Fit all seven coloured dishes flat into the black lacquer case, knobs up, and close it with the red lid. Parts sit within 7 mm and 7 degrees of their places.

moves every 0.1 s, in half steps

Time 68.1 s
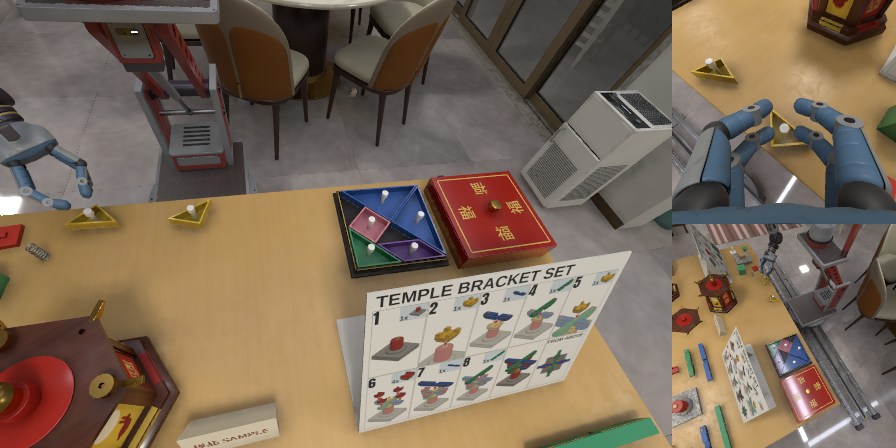C557 R382635343557567452435500424022t518480646i518519646m482520647r482481646e333502350

R506508496
R509518493
R512526491
R511528493
R506526496
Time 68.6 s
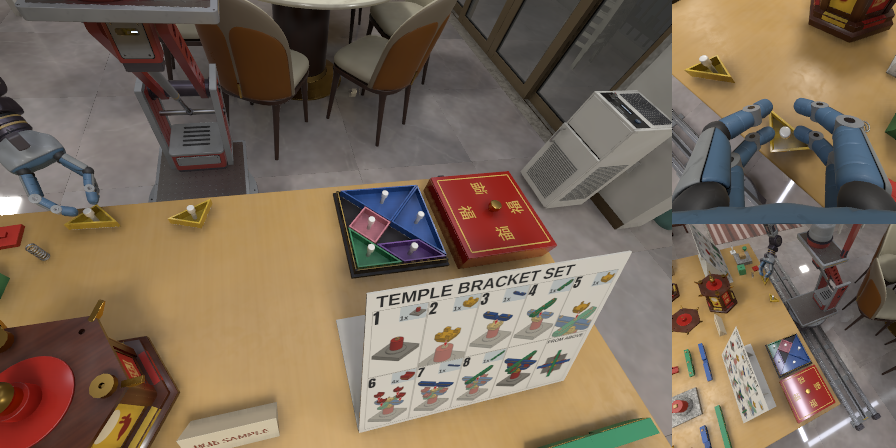C557 R384640341557567452435500424022t518480646i518519646m482520647r482481646e335507347

R503522497
R503516499
R503510499
R500506500
hold
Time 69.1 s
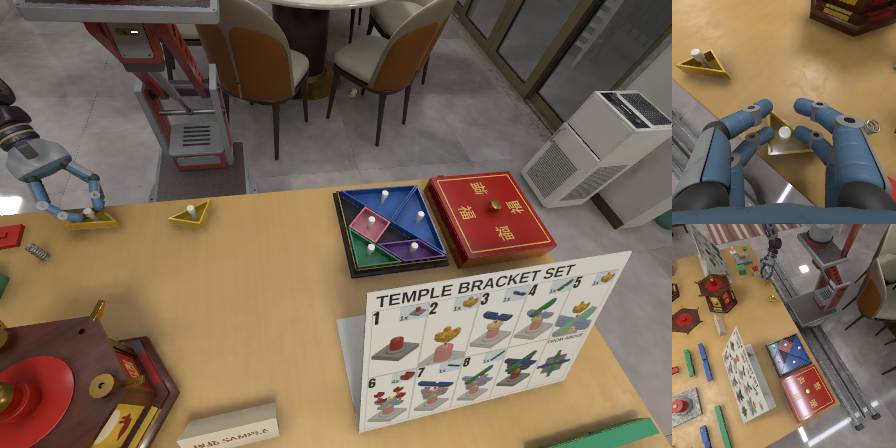C557 R385643341556567452435500424022t518480646i518519646m482520647r482481646e336511346

hold
Rt500501500i500499500m500498500r500501500
Rt500504500i500496500m500495500r500504500
Rt500504500
Rt500504500i500496500m500495500r500504500
Rt500504500i500496500m500495500r500504500
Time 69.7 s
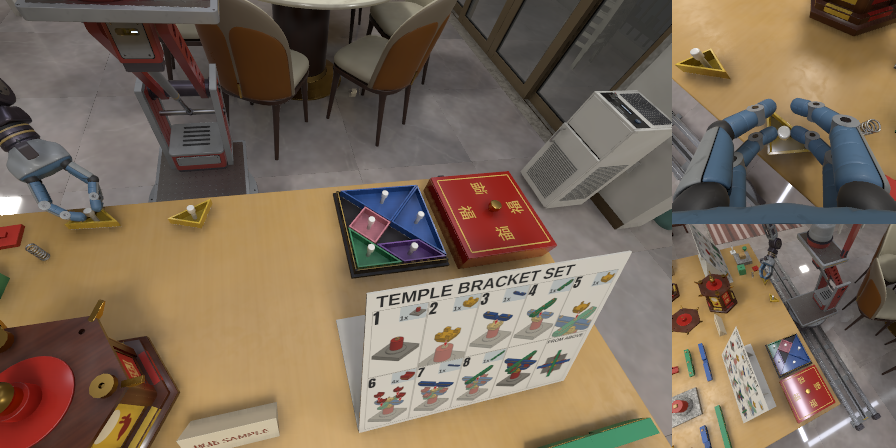C557 R385643341556567452435500424014t518485646i518515646m482515647r482484646e336511346

Rt500504500i500496500m500495500r500504500
Rt500504500i500496500m500500499r500499500
Rt500504500i500495500m500500499r500499500
Rt500504500i500495500
Rt500504500i500495500
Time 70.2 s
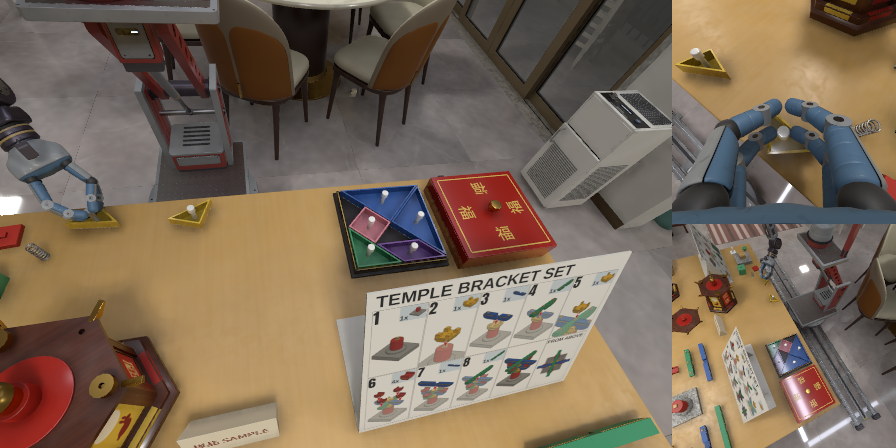C557 R385643341556567452435500424001t518491646i518508647m482514647r482484647e336511346

Rt500504500i500495500
Rt500500499i500499500m500499500r500502500
Rt500503498i500495497m500493498r500507497
Ri500494496r500508497
Rt500504499
Rt500502500i500497499m500495499r500505499
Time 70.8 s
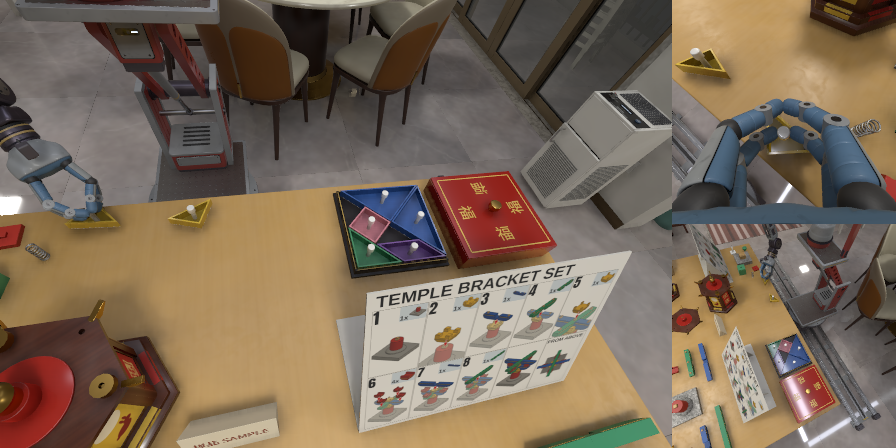C557 R385643341556567452435500424000t518493646i518506645m482513646r482485646e336511346

Rm500495498
Rt500502499
Rr500505498
hold
hold
R500490500
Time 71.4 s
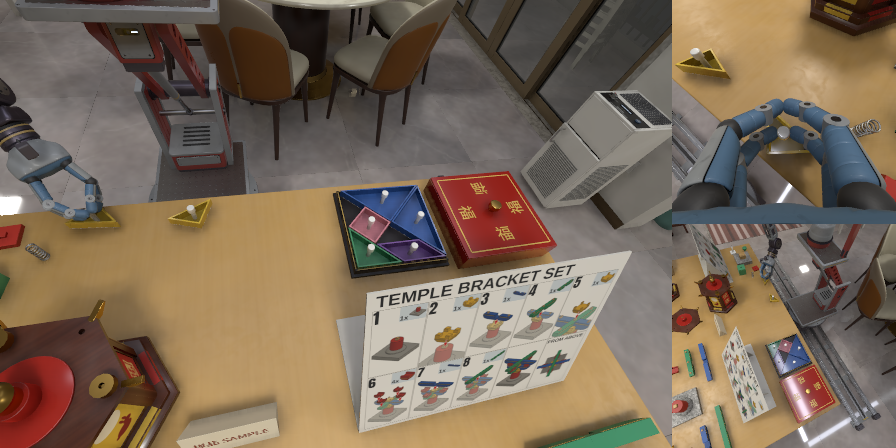C557 R385643341556567452435500424000t518493646i518506646m482513646r482485646e336511346

R500478500
R500460500
R503448499
R511438500
R522434499
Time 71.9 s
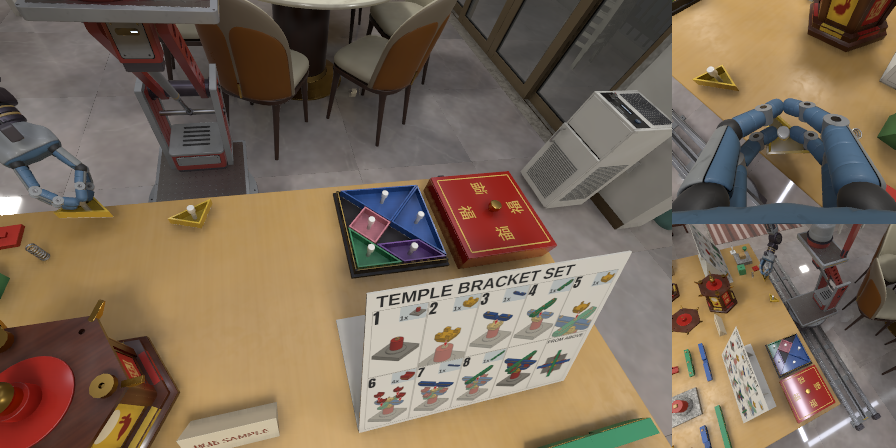C557 R385633341556567452435500424000t518493646i518506646m482513646r482485646e338500348

R538442501
R553456500
R573474499
R585486499
R600496500500498500500
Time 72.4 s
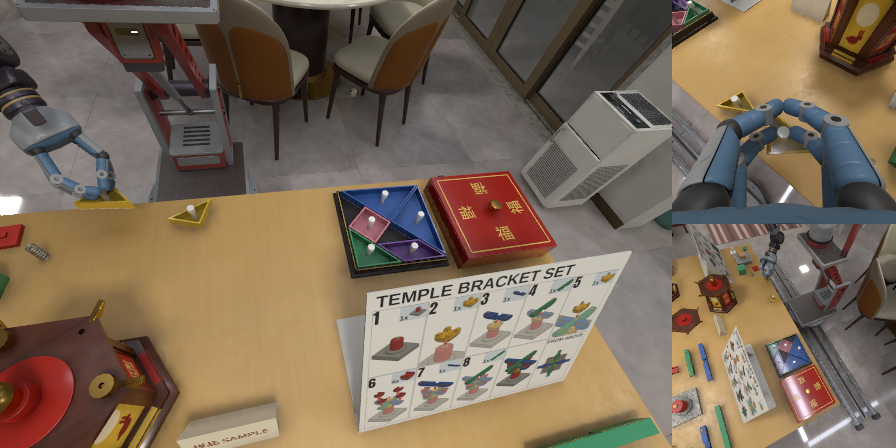C557 R402624341556567452435500424000t518493646i518506646m482513646r482485646e356491343

R609498499
R615500499
R615500499500498500500
R615500499
R615498499
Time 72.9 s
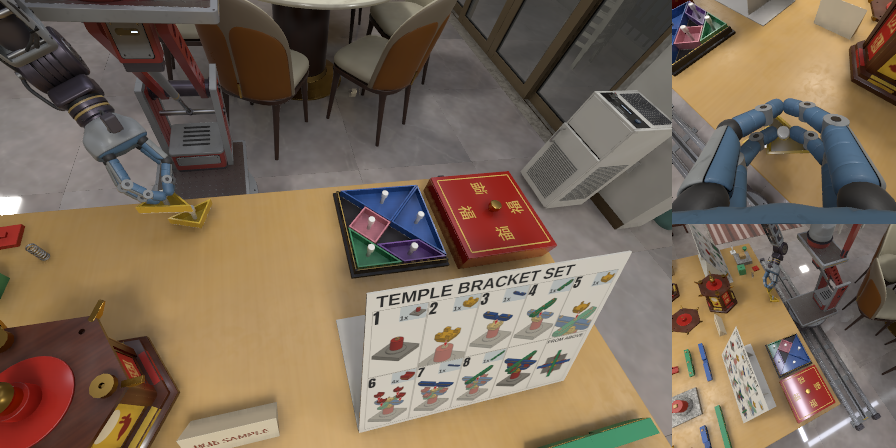C557 R431623340557568453437500423000t518493646i518506646m482513646r482485646e395492338

R615500499
R615500499500498500500
R615500499
R615498499
R614498501
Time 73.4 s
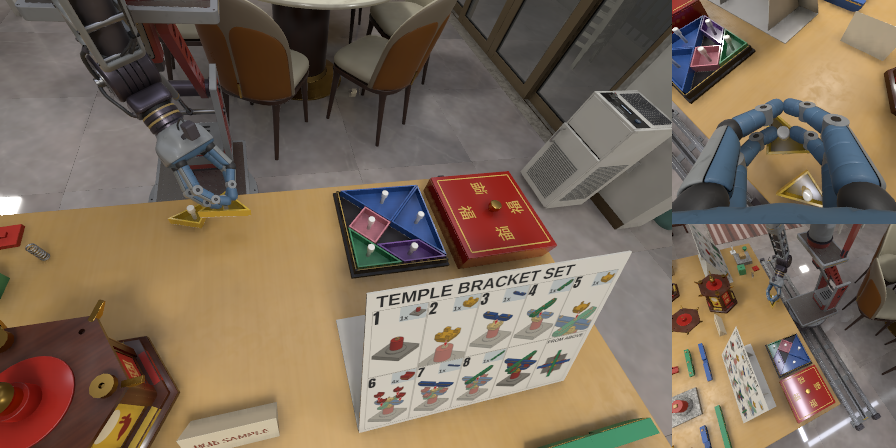C557 R460623340557568454437500422000t518493646i518506646m482513646r482485646e431489349

R614498501498498499500
R615500499
R613500499500498500500
R615498499
R615498499500498500500
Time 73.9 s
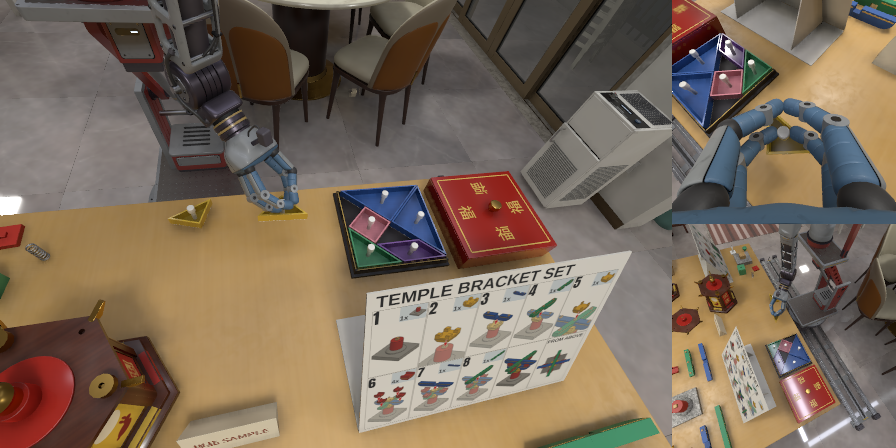C557 R486623340558568455438500421000t518493646i518506646m482513646r482485646e453486365

R615498499
R613500499500498500500
R615500499
R615500499500498500500
R615498499
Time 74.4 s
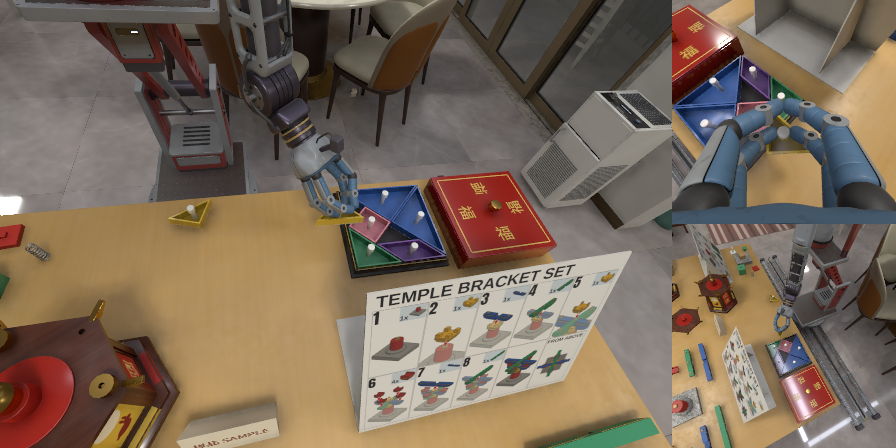C557 R518623339559567456440500420000t518493646i518506646m482513646r482485646e465488378

R613498499
R606500500500498500500
R600500500
R587504500
R573510499
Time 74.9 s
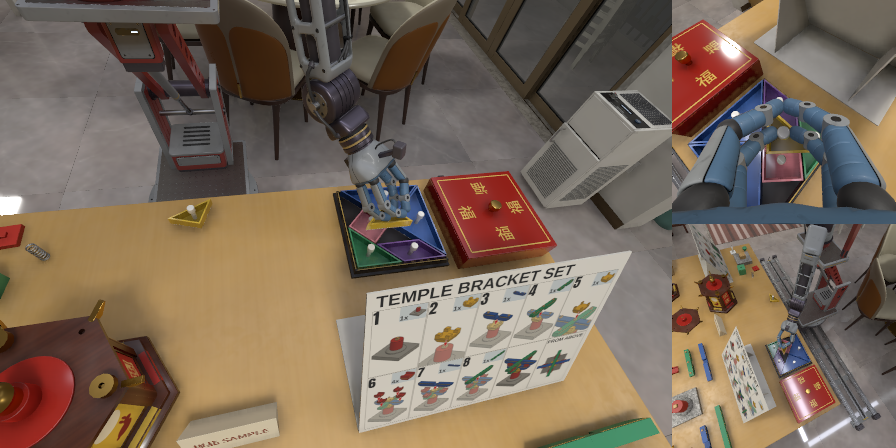C557 R544624339559568456440500420000t518493646i518506646m482513646r482485646e474494386

R553526500
R539540499
R523546500
R511540500
R502526501
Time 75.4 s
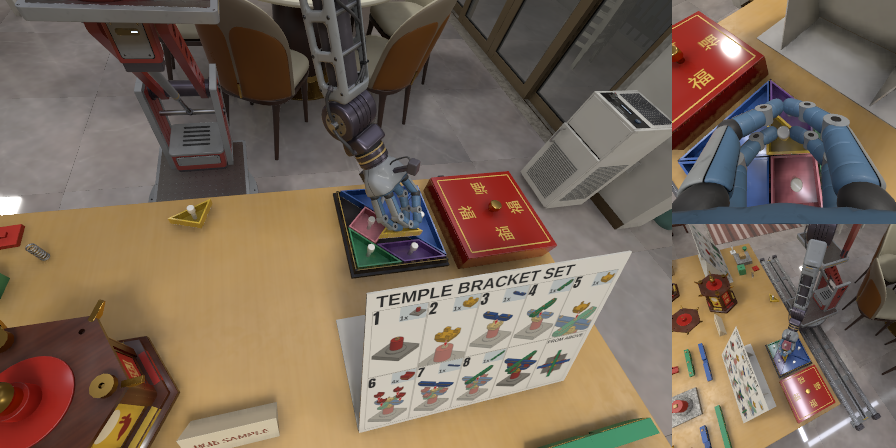C557 R551633339559568456440500420000t518493646i518506646m482513646r482485646e478505387

hold
hold
hold
hold
hold
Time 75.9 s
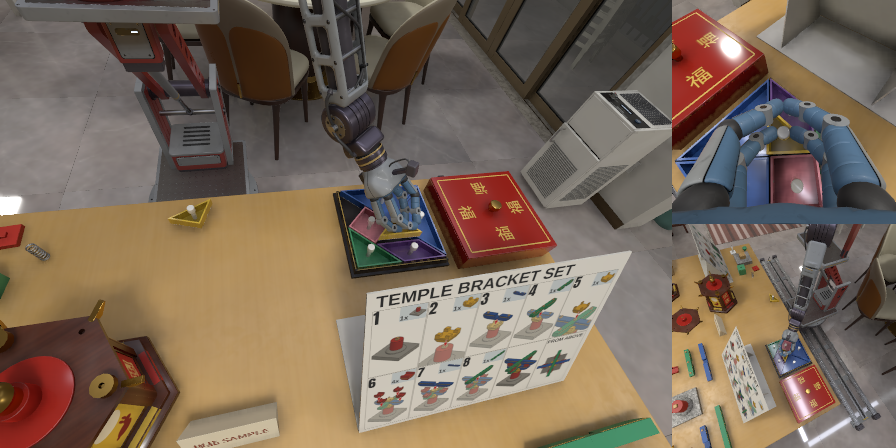C557 R551634339559567456440500420000t518493646i518506646m482513646r482485646e478506387

hold
hold
R500502500498498499500
R500506500499498497500
R497510501499498496500
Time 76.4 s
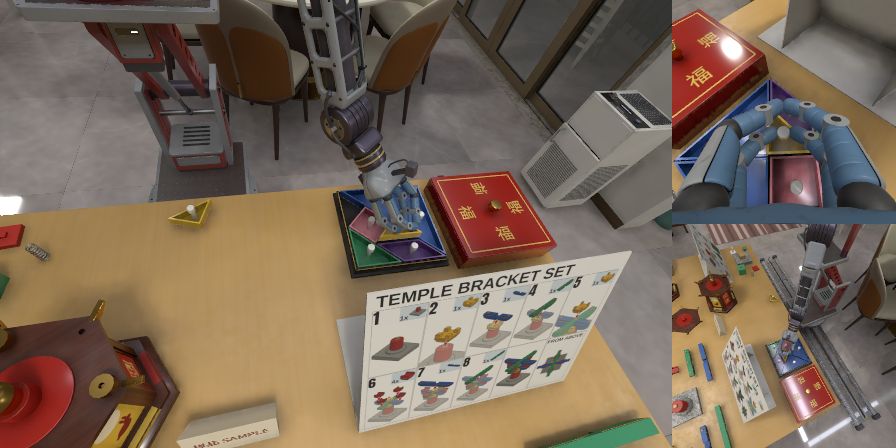C557 R551635339560567456441500419000t518493646i518506646m482513646r482485646e478507387

R497512501
R498514499
R500512500
R500512500
R502510501
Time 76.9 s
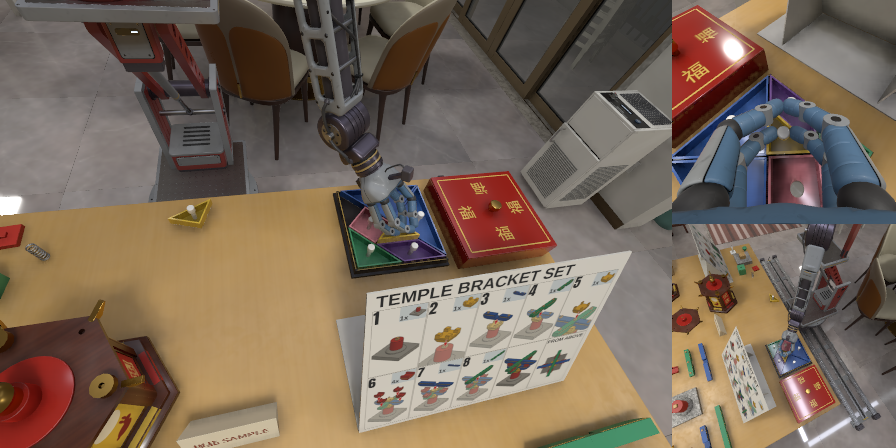C557 R551638339561566456442501419000t518493646i518506646m482513646r482485646e478510386

R502512501
R500510500
R500512500
R500512500
R499512502
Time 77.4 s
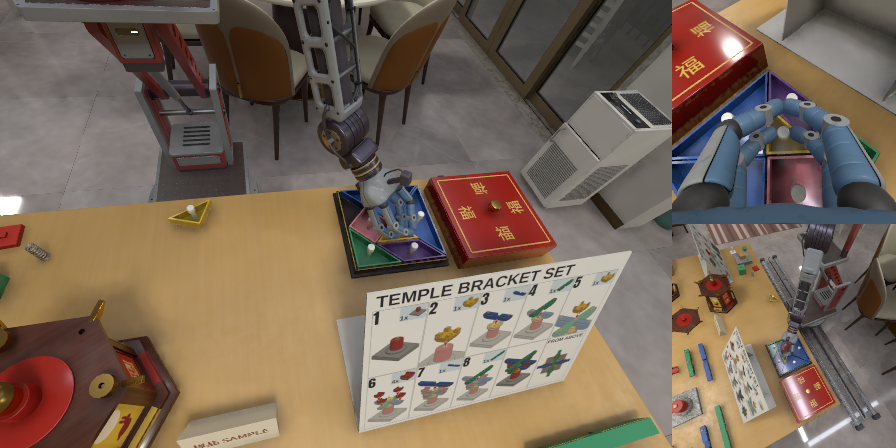C557 R551641339561566456442501419000t518493646i518506646m482513646r482485646e479512386

R500508500
R500506500
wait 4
Rt500501500i500498499m500497499r500504499
Rt500495500i500504499m500500499r500501499
Rt500490500i500511500m500505500r500497500
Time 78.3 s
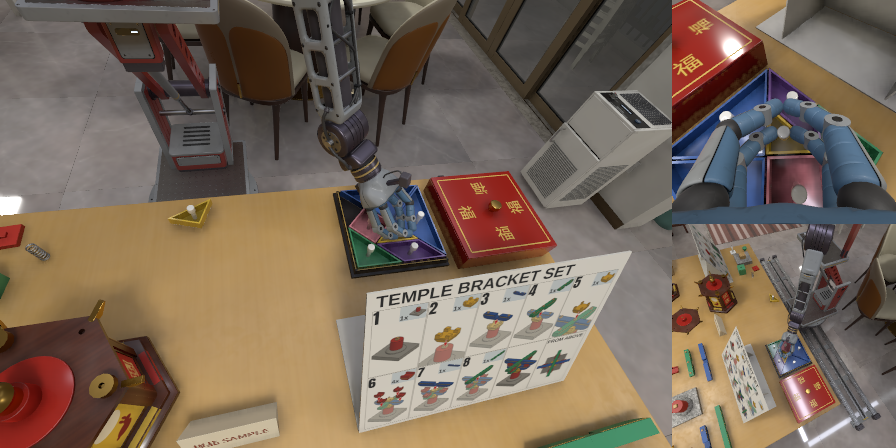C557 R551642339561566456442501419001t518490646i518508645m482514646r482485646e479514386

Rt500489500i500513501m500506500r500496500
Rr500496500
hold
hold
hold
R500488500
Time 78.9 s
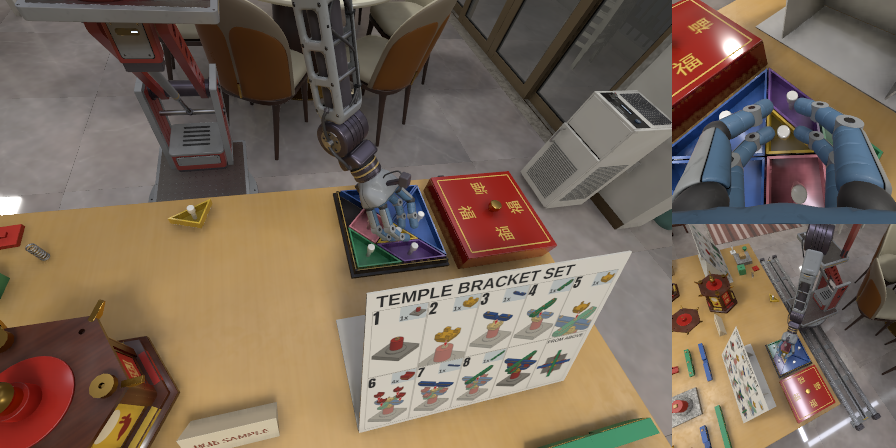C557 R551642339561566456442501419022t518481646i518519647m482520646r482480646e479514386

R498464499
R491442501500504500500
R478432503499510502500
R456440505499516502500
R430460504500520500500
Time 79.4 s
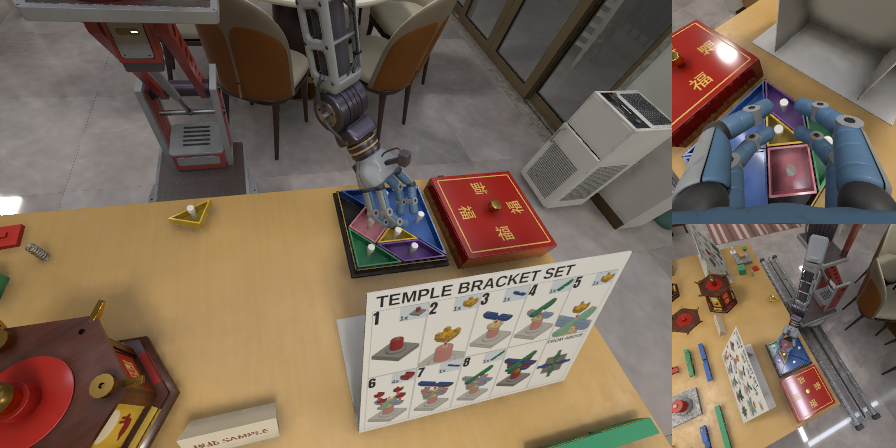C557 R544628340558566452436500424022t518481646i518520647m482520646r482480646e477501388

R408480507500524500500
R397494509502528501500
R392498510501532503500
R388502508501534503500
R390500509499534502500
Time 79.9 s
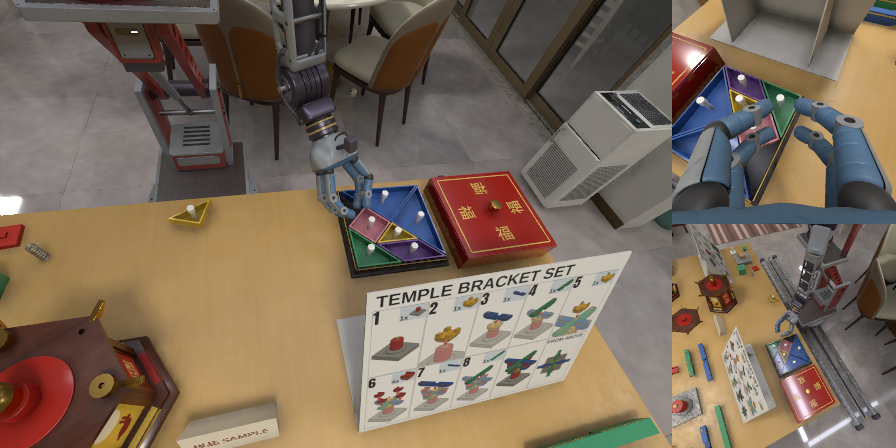C557 R517627342543567440418501442022t518481646i518520647m482520646r482480646e475492389

R390502509500536500500
R390502509502536501500
R390502511501536503500
R390500509501536503500
R392500510501536503500
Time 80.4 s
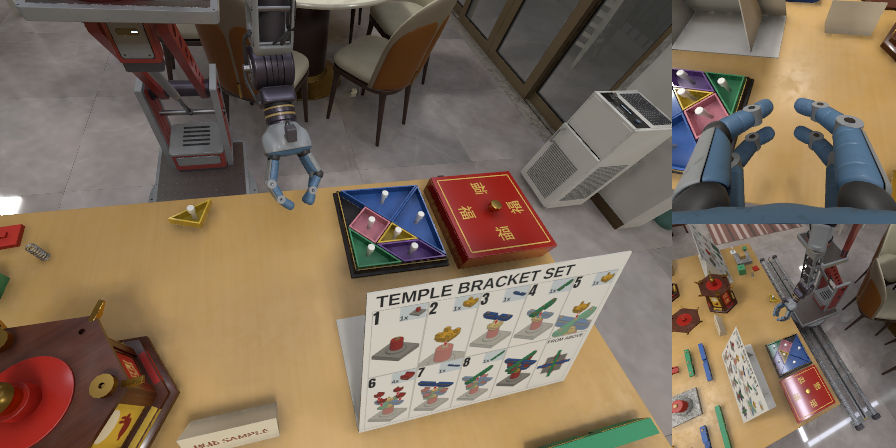C557 R492627344525568431406500466022t518481646i518520647m482520646r482480646e474489389

R390500509500538500500
R390502511500536500500
R390502509502536501500
R391500507501534503500
R390502509501534503500
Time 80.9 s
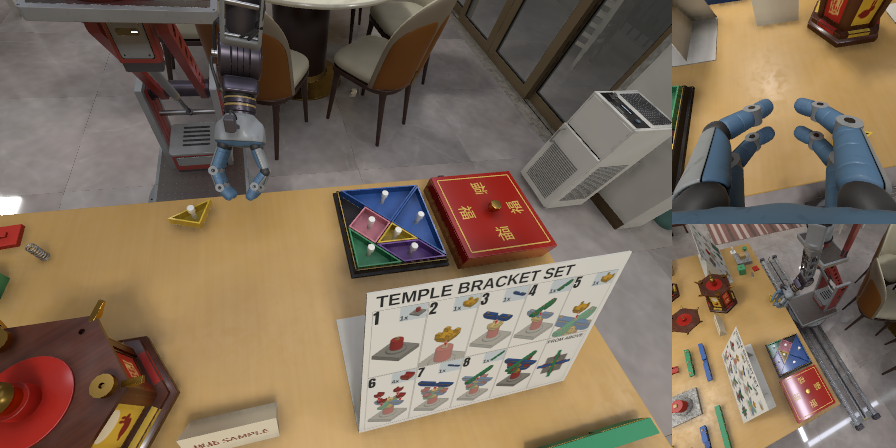C557 R461627346501569427400500499022t518481646i518520647m482520646r482480646e472489386

R390504511502532501500
R395512509500530500500
R402526507500528500500
R419536507502522501500
R440538506502516501500
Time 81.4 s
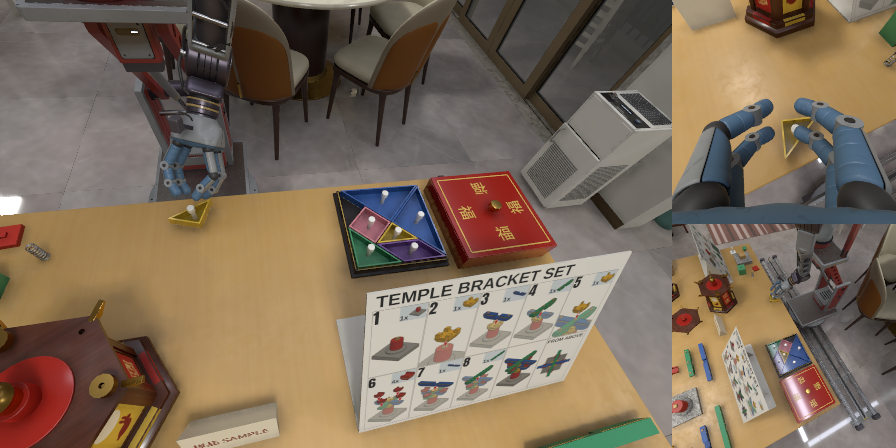C557 R436632349484570430402501522022t518481646i518520647m482520646r482480646e469497377

R466530505
R487516502499504502500
hold
hold
hold
R498510493
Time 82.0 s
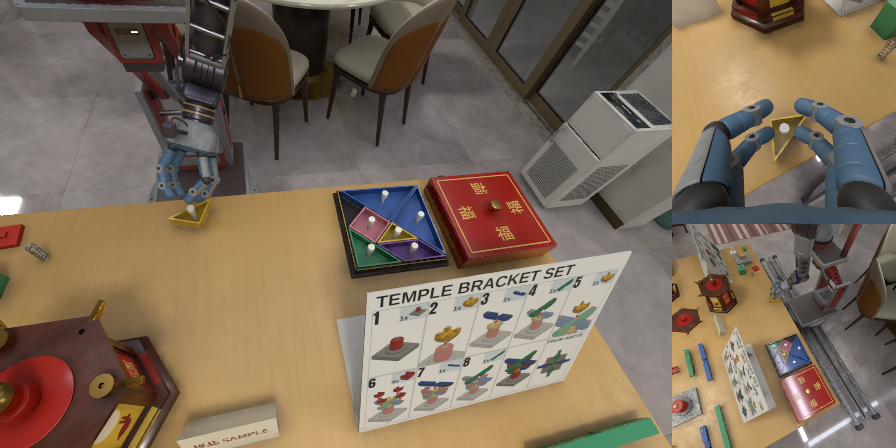C557 R434635349482569430403500525022t518481646i518520647m482520646r482480646e469502375

R498520489
R497528486
R498528489
R498528493
R499522496
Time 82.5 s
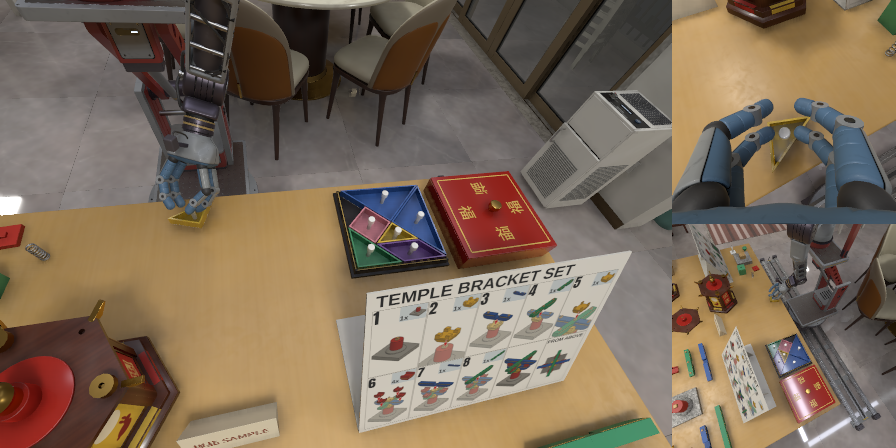C557 R433641346482569430403500525022t518481646i518520647m482520646r482480646e468508371

R499516497
R499510497
hold
R500502500
Rt500501500i500498500m500499500r500501500
Rt500504500i500495500m500496500r500504500
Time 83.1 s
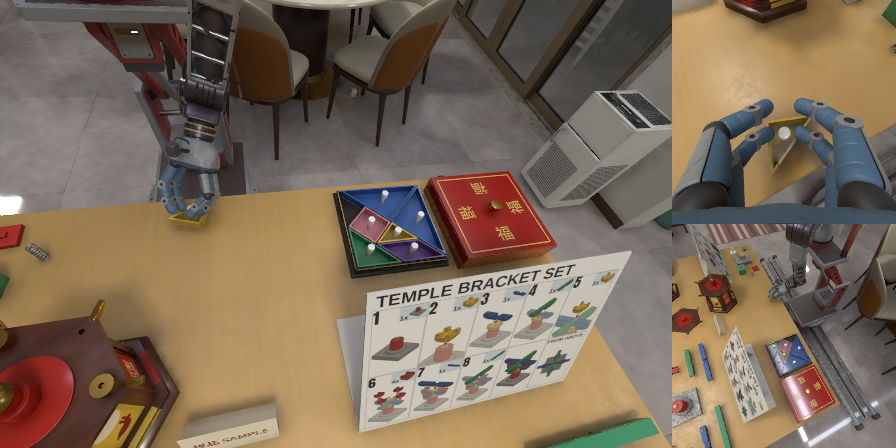C557 R433644346482569430403500525021t518482646i518519647m482519646r482481646e468510370

Ri500495500
Rt500504500i500495500m500496500r500504500
Rt500504500i500495500m500496500r500504500
Rt500504500i500495500m500496500r500504500
Rt500504500i500495499m500499500r500501500
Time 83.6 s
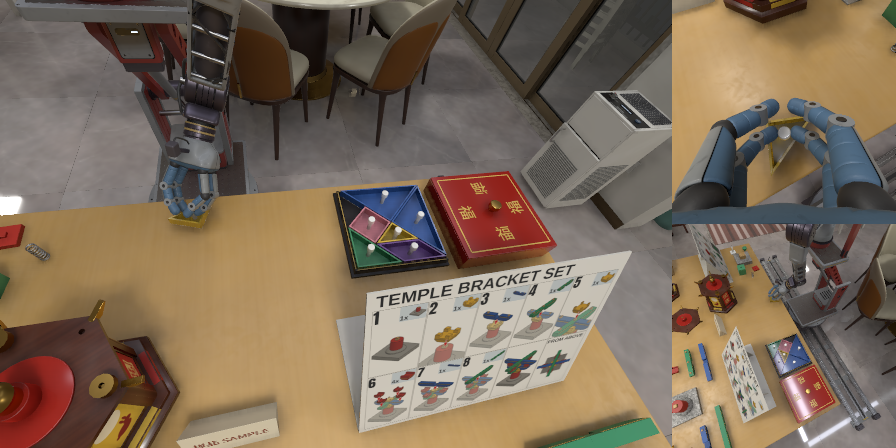C557 R433644346482569430403500525007t518488646i518511647m482515647r482485647e468510370

Rt500504501i500494500m500501500r500499500
Rt500504501i500495500
Rt500505500i500495500
Rt500502499i500497499m500496499r500504499
Rt500505497i500493496m500491497r500509497
Rt500502500i500498500m500499500r500501500
Rt500503499i500496499m500497499r500503499
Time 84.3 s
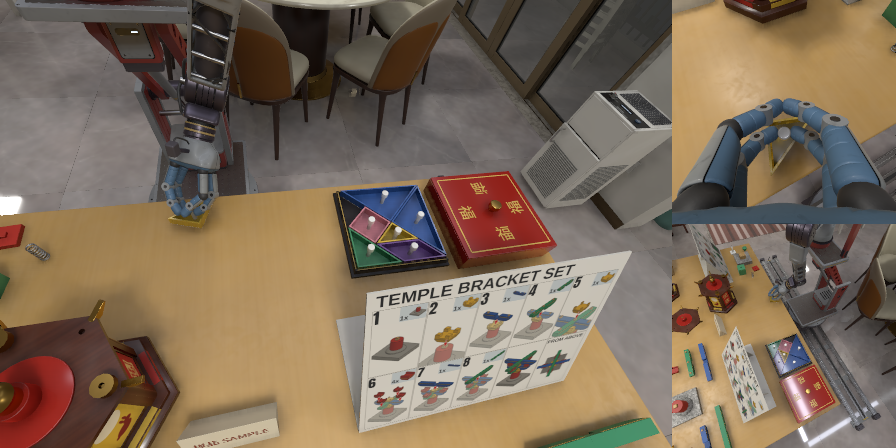C557 R433644346482569430403500525000t518493647i518506647m482515647r482485647e468510370

Rt500504498i500495498m500495498r500505498
Rt500504498i500494497m500495498r500505498
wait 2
R500490500
R500480500
R500464500t500503499i500495498
R502450501
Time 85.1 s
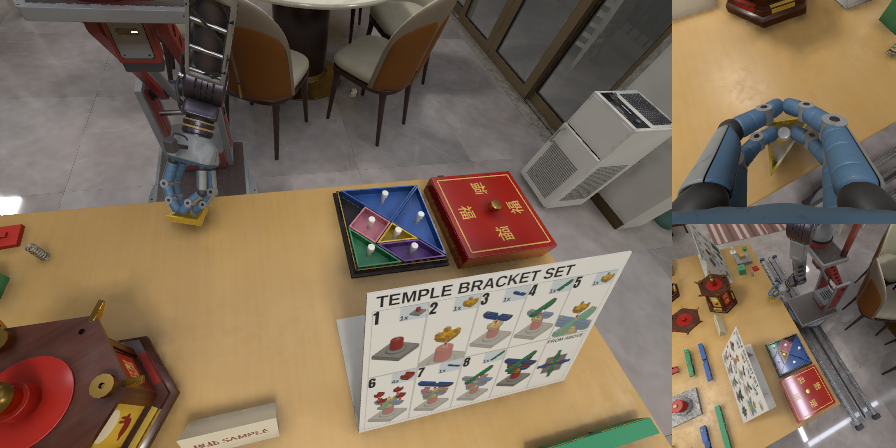C557 R433640346482569430403500525000t518493647i518506647m482514646r482486646e467507371

R509438503500496500500i500496498
R520434503500492500500t500503498
R535442502500488500500
R549454505500484500500
R569472508500478500500
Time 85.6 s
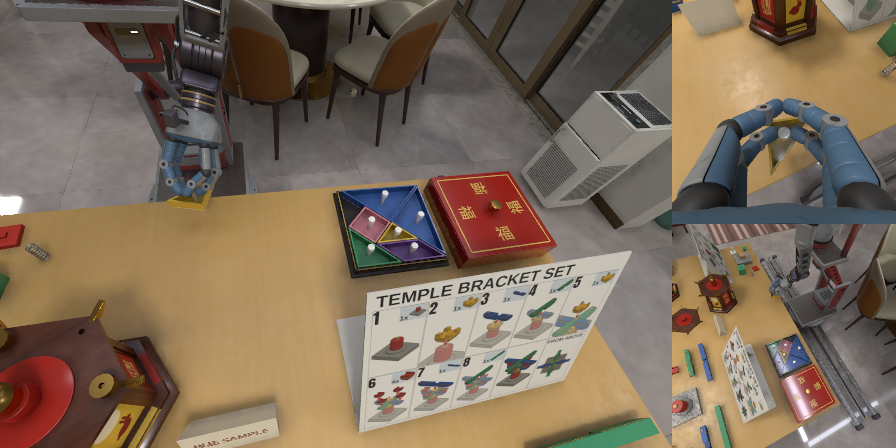C557 R440626347488569429401500517000t518493646i518506646m482514646r482486646e466490377

R581484510500472500500
R596494511500466500500
R602498512500464500500
R607500511500462500500
R607500511501460498500t500502499
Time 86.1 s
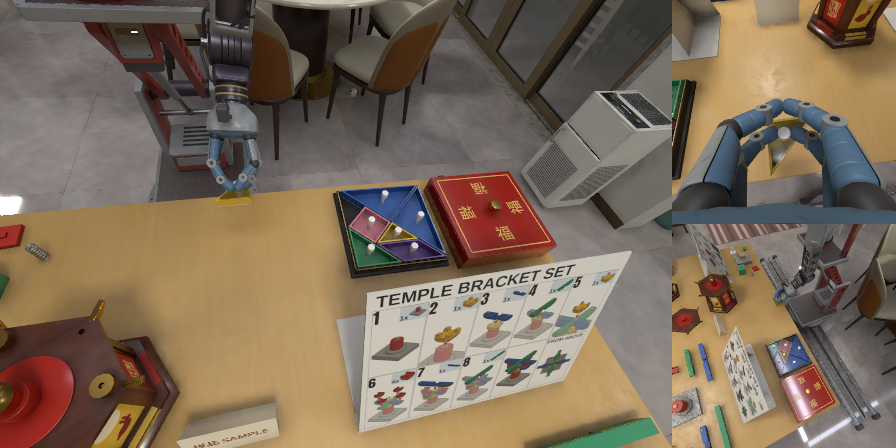C557 R464624349507569428401499489000t518493646i518506646m482514646r482486646e471486387

R604500512501460498500
R602498512501460498500
R602498512500460500500
R602500512500460500500
R606500513500460500500
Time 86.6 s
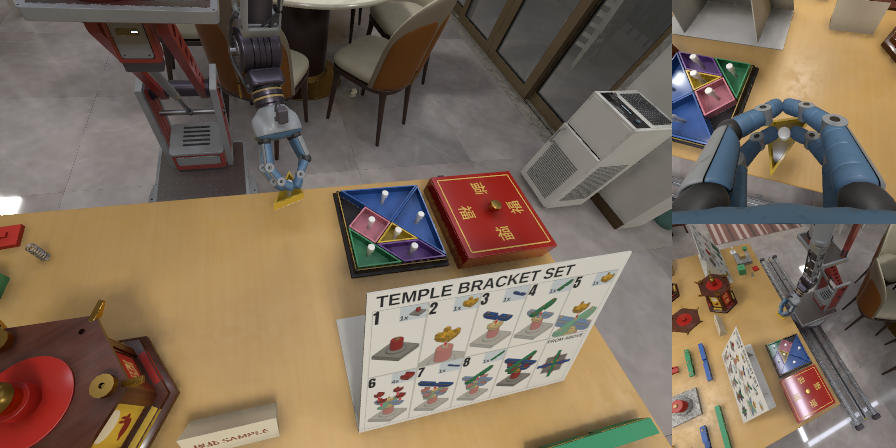C557 R491624352531569435410500456000t518493646i518505646m482514646r482486646e473485392

R606500513501460498500
R604498512501462498500
R597500510500466500500
R584506509500472500500
R569514508500478500500
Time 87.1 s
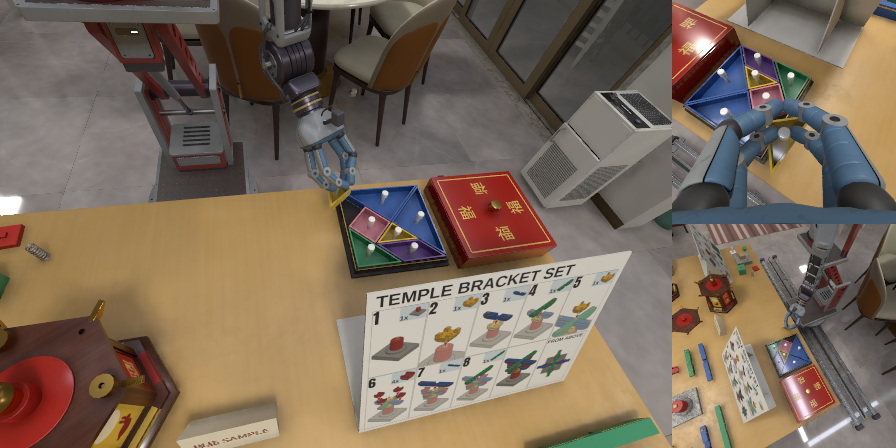C557 R516624355549569447427499431000t518493646i518505646m482514646r482486646e475486394

R553526506501484498500
R538538505501490498500
R522546504
R510540502500498500500
R502524501
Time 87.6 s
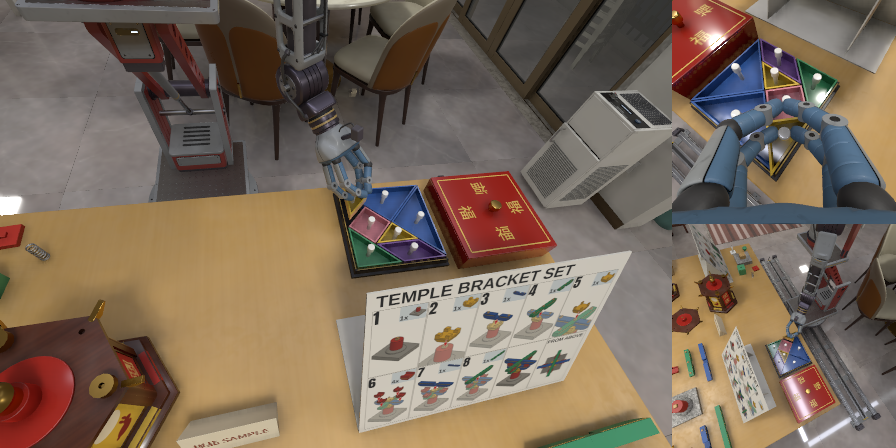C557 R525633356553569451433500426000t518493646i518505646m482514646r482486646e478496394

R500510500
hold
hold
hold
hold
